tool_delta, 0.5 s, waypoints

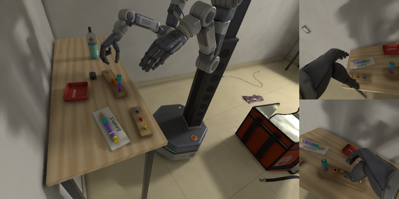R -169 391 728, 13 94 -32, -89 -3 -46, 29, tips 15 25 124, 24 69 125, 6 69 125, -10 41 62, -21 39 57. L 33 280 525, -35 94 0, 66 24 71, 96, tips 15 12 123, 21 -106 124, 4 -106 125, -13 -107 122, -28 -104 102. Base. Camera 1323, 5 66 75, 100 -7 0

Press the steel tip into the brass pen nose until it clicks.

R399503503502462496501t500500500i500500500m500500500r500499503l500500503 L500500500
